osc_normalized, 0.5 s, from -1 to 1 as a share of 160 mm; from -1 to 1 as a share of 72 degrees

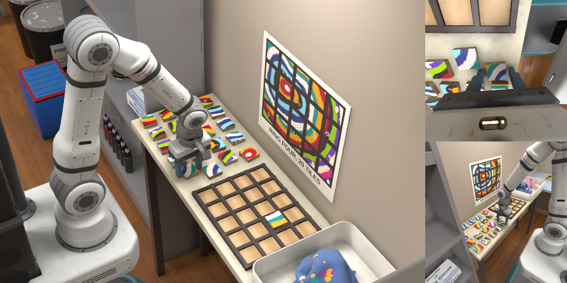R 384 25 820, -1 10 -100, -100 -7 0, 56. Camera -172 -1079 2057, 37 64 -68, 87 -50 0

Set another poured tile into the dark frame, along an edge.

[0.000, 0.001, -0.002, 0.000, 0.000, 0.000, 0.37]
